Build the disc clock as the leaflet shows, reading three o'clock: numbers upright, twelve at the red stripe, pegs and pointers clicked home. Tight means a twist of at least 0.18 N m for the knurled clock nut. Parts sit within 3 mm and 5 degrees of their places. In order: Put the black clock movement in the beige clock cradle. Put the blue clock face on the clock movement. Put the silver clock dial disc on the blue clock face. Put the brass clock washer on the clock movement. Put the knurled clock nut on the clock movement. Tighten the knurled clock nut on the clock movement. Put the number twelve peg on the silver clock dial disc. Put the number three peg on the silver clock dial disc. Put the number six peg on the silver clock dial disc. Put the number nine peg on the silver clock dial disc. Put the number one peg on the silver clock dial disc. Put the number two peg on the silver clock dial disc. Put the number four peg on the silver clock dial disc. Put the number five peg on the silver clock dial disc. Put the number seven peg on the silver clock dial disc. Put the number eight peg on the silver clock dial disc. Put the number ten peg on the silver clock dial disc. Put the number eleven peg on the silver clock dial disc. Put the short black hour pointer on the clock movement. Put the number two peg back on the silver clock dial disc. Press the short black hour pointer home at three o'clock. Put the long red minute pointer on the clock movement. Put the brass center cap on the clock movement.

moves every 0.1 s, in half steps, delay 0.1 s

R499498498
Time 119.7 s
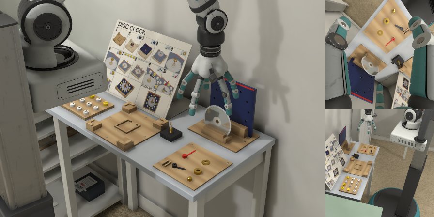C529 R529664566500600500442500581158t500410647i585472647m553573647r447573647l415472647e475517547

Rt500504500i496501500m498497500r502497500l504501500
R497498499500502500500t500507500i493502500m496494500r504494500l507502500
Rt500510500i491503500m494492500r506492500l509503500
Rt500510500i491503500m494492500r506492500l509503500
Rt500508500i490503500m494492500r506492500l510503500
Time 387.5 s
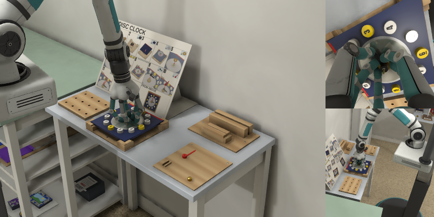C529 R464712620513599491418516555035t500472646i513497644m519521643r484514643l494496645e434554600

R501508491491502486500t500520489i478506483m481478487
R501508491491502486500
R501508491491504486500t500517491r517486487
R501510491493502487500
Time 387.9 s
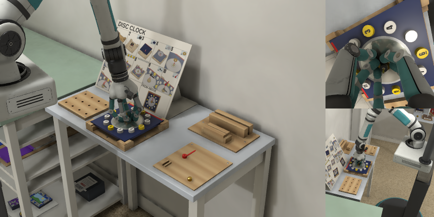C529 R464712620519597487419523554032t500476644i512497643m518521643r484513643l494496645e431555602

R501510491494502489500
R503510490
hold
hold
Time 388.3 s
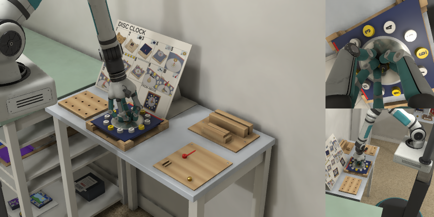C529 R464712620522596485420527554032t500475644i511497642m518521642r484513643l494496645e430555603

R505508490502502499500t500508496i489503493m490489495r509493494l514506490
R505506490504502505500t500499500i500500501m500499500r500499500l501500500
R504504488505502509500i501500500m500500501r499500500l499500500
R505504490508502510500m501500500r499500500
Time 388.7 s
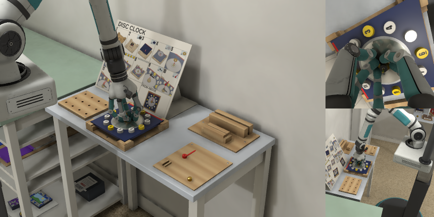C529 R464712620518598487419522555033t500476644i513497643m519521643r483513644l492496646e432554601

R503502490508502512500t500497501i500499499r500501500l500499499
R501502491511502513500i500499499m501500499l500499499
R501502491509500514500t500491502i505497500m502503500r498505500l495498499
R501500491509500514500t500486504i513494502m503508502r498508501l490497500
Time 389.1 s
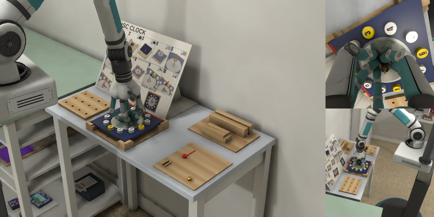C529 R465712620509599494418510556035t500477642i514497643m521523643r482514644l491495645e436554597

R499502492508500512500t500482505i516493503m504510503r499509502l487497501
R500500494508500510500t500484504i513495503m502507502r499508502l486497501
R501492497505500507500t500497501m500502501l487497501
R500488500503500503500t500505500m499500501r500503501l489497501
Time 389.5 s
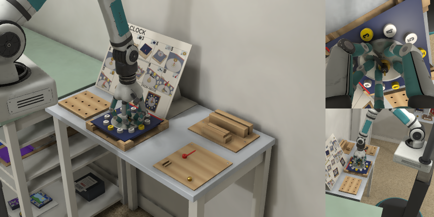C529 R465712619501600499418501557058t500459647i529490645m524532646r481524645l478492646e438553594

R499484498t500507500i501500501m499499501r500502501
R497482497t500506500m499499501
R491482503m499498500
R484484508m498498500
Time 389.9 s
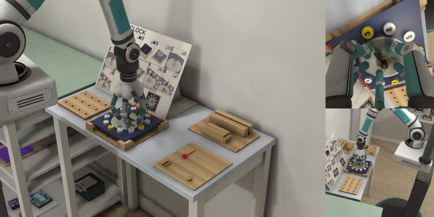C529 R465708620500600500418500557054t500466647i531490647m523531647r480526646l469490647e437551593

R484490508m498497500
R487494507
Rm498497500
hold
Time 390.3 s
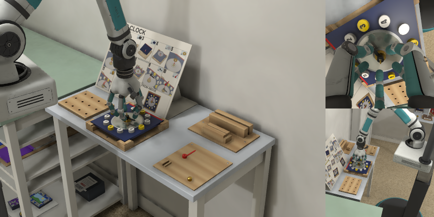C529 R462707622500600500417500556051t500467647i531490647m521528647r480526647l469490647e435550594

R499498498
hold
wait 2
R499504496505502507500
R497510499508502512500
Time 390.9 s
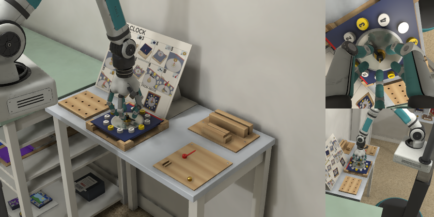C529 R461707622499600501417499557050t500467647i531490647m519527647r480526647l469490647e435550593

R499510498
R499508498
R497508499
R497512499
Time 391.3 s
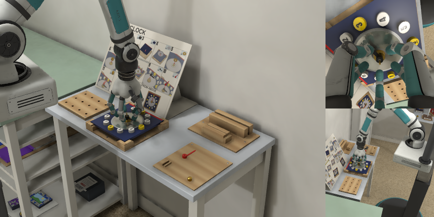C529 R461708622495600504418494557049t500468647i531490647m519527647r480526647l469490647e437551593

R497514497501500502500t500499500
R497516497
R496520499
R496520499t500497502
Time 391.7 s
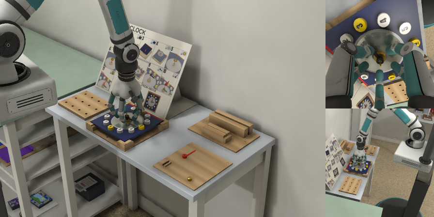C529 R462709622496600503418495557048t500469645i531490647m519527647r480526647l469490647e438552594

hold
R494520500t500495504
hold
Rt500494505
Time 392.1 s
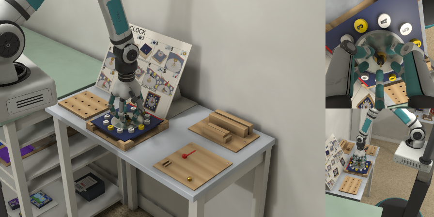C529 R462710622497600503418496558048t500470644i531490647m519527647r480526647l469490647e437552594

R494516500t500494504i498501500m499499500r501499500l501501500
R494506500501500502500t500499503i495502500m497496500r503496500l505502500
R494494500497500499500t500503502m495493500r505493500l508503500
R497484497497500499500t500507501i495501500m497496500r503496500l505502500
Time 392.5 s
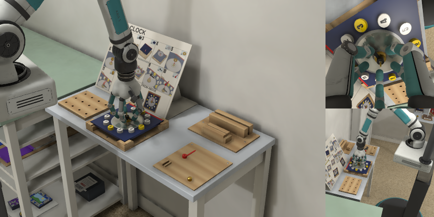C529 R462709622498600502418498558045t500469646i528491647m518525647r482524647l471491647e436551594

R504478492497500499500t500506500i495501500m497496500r503496500l505502500
R514480485499500498500i497501500m499499500r501499500l502500500
R523488481t500504498i494502497m495494497r505494497l507502497
R527496480t500502500i499501500m499499500r501499500l502500500
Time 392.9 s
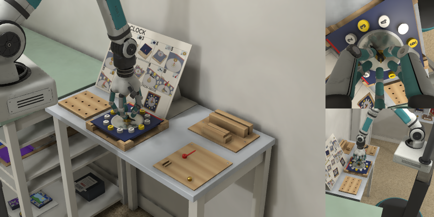C529 R463705620500600500418500558034t500475647i523492647m515520647r485520647l477492647e436549592

R525500481t500503499i496501499m498497499r503497499l504501499
R517510483t500507497i490503496m494492496r506492496l510503496
R511520488t500500501i500500501m500500501r500500501l499500501
R506524494
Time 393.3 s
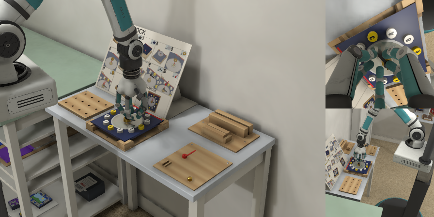C529 R468707617499600500418499558020t500481645i516494644m510514644r490514644l484495644e439551590

R501524497t500496502
R499518498t500499500
R499512498r499501500
R499506498
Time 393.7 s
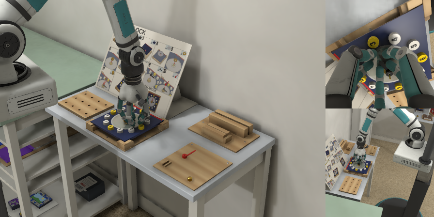C529 R469712617500600500418500558028t500478647i521493647m513518647r487518647l479493647e441554592

hold
hold
Rt500503500i497501500m498497500r502497500l503501500
Rt500507500i495502500m497496500r504494500l505502500
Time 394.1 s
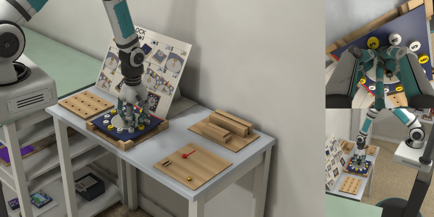C529 R469712617500600500418500558027t500478646i521493647m513517647r487518647l479493647e441554592

Rt500507500m497496500r504494500
Ri495502500l505502500
Rt500504500i495502500m500501500r501500500l505502500
Rt500500499i499500499m499499499r501499499l501500499
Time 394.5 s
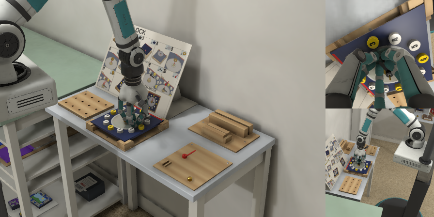C529 R469712617500600500418500557016t500486646i515495647m511514647r490513647l485495647e441554592

R501504496t500505497i492502495m494492495r506492495l508502495
Rt500510494i486504490m488485490r511485490l514504490
Rt500514492i482506487m486482486r514482486l518506487
Ri485505490m487485488l515505490
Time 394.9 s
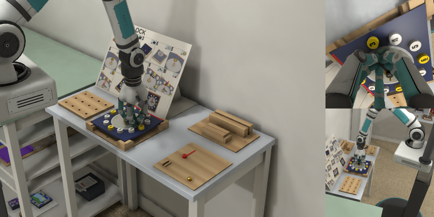C529 R469712617500600500418500557008t500490644i509497642m509510644r492509645l492497642e441555592

hold
Rr512486488
hold
R499500496
hold
Rm487487489
hold
R499502496r512485488
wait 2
R501504496501500504500
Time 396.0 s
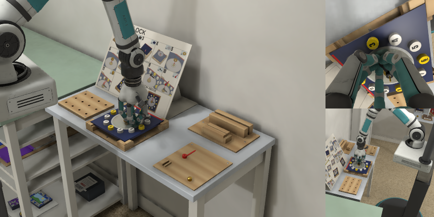C529 R469712617500600500418500558007t500490644i508498642m509509644r492509644l492498642e441555592

R501504496505500507500
R501506496505500509500
R501506496508500510500
R501508496508500512500
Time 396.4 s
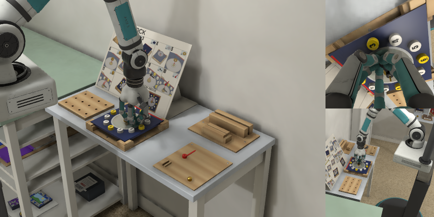C529 R469713616494600504418493557007t500491643i508498642m509510645r492509645l492498642e444555590

R501508496508500512500
R499508496508500512500
R499508496509500514500
R499508496509500514500t500509495
